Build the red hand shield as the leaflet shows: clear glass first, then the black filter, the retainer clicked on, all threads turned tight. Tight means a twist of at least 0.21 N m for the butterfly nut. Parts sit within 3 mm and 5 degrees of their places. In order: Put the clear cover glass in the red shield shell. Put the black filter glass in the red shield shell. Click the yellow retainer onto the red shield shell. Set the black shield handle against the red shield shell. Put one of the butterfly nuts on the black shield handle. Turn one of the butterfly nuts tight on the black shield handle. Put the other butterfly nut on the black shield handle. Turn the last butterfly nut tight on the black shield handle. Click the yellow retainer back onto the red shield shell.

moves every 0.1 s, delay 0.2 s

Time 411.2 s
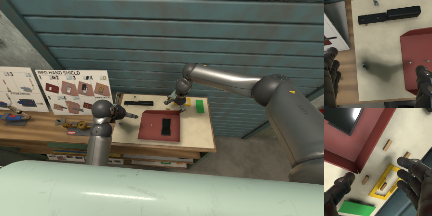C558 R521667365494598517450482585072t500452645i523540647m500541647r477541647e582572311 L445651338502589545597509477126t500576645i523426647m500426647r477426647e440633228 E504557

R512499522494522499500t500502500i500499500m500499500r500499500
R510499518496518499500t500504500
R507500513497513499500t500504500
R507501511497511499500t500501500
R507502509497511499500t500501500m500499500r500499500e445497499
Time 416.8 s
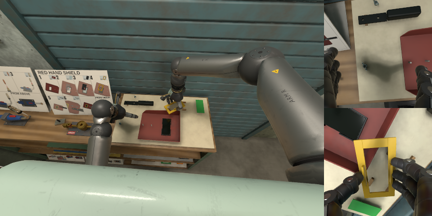C558 R517665361500600502447498585048t500466645i523530646m500532647r477531646e566555317 L445651338502589545597509477126t500576645i523426647m500426647r477426647e440633228 E504557

R476500468499474500500e487495501
R476499469500474501500e486493502
R476499469500474501500
R477500469500474500500
R479503472500475500500
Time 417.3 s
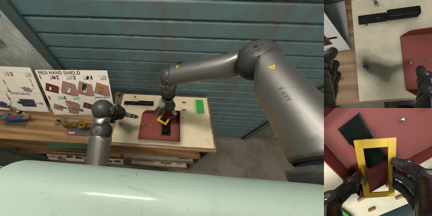C558 R504666344499600501413498549048t500466645i523530646m500532647r477531646e561550318 L445651338502589545597509477126t500576645i523426647m500426647r477426647e441633228 E504557

R484508478499479500500
R490510485499484500500
R496506493500492501500
hold
hold
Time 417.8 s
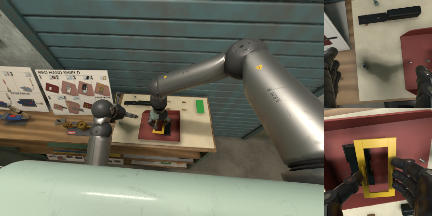C558 R494669331499600500400499509048t500466645i523530646m500532647r477531646e552550318 L445651338502589545597509477126t500576645i523426647m500426647r477426647e441633228 E504557

hold
hold
hold
R500500501
hold
hold
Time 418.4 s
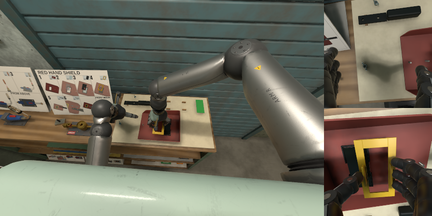C558 R494669331498600500400498508048t500466645i523530646m500532647r477531646e553550318 L445651338502589545597509477126t500576645i523426647m500426647r477426647e441633228 E504557

R515501500501499500500
R527504501e517497502
R530510501e518501501
R524514500501500500500e520512499
R514515500e516520498
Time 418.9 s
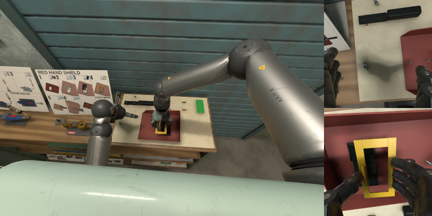C558 R499670332498600501400498507048t500466645i523530646m500532647r477531646e557550318 L445651338502589545597509477126t500576645i523426647m500426647r477426647e441633228 E504557

R505514499e507520498
R501508499e502514499
hold
hold
hold
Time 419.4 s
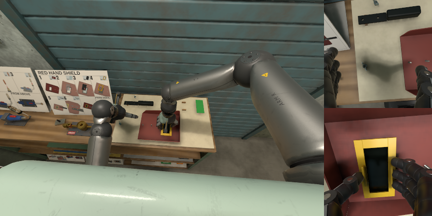C558 R505677332498600501400498507048t500466645i523530646m500532647r477531646e563557317 L445651338502589545597509477126t500576645i523426647m500426647r477426647e440633228 E504557

R501501498
R501502498
R501502498
R501502499500499500500e504509498
R501503499e504512498
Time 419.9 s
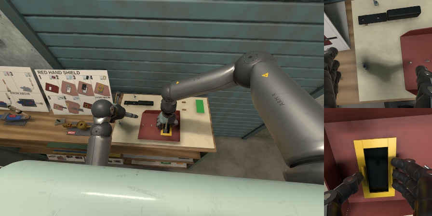C558 R505678332498600501400498507048t500466645i523530646m500532647r477531646e563558317 L445651338502589545597509477126t500576645i523426647m500426647r477426647e440633228 E504557

R501505499e502510498
R501507499
R501508499
R502510499
R502511498
